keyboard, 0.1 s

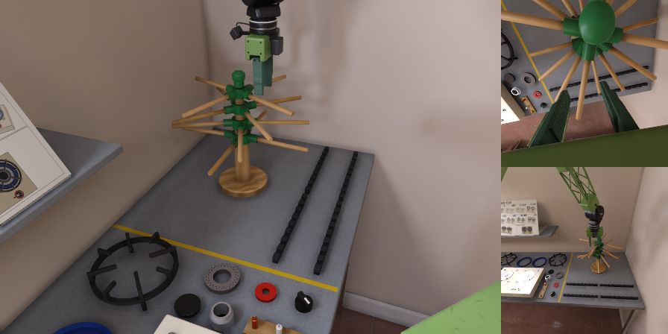R 23 358 913, -1 100 0, 37 0 93, 51. Base. Camera 688, -1 54 84, 100 3 0

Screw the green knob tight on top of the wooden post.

> a3 r6 w3 q8
